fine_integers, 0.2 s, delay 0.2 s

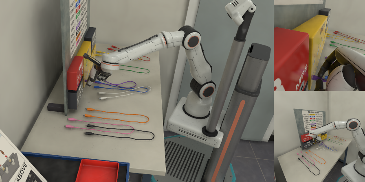R 631 329 67, 44 15 -89, 32 -95 0, 0, tips 23 53 154, 26 80 157, 9 64 89, -14 61 79, -31 60 72. Base. Camera -102 1473 918, 30 -78 -55, -90 -42 11
63052,32914,6726,-29332,-4831,-7211,0,2290,5307,15413,2581,7960,15696,906,6360,8909,-1417,6119,7945,-3134,5967,7195,0,0,0

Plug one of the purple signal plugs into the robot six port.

62967,33001,6655,-29369,-4962,-7129,0,2293,5147,15415,2585,8081,15697,907,6415,8859,-1463,6142,7937,-3074,5948,7229,5,1,-1
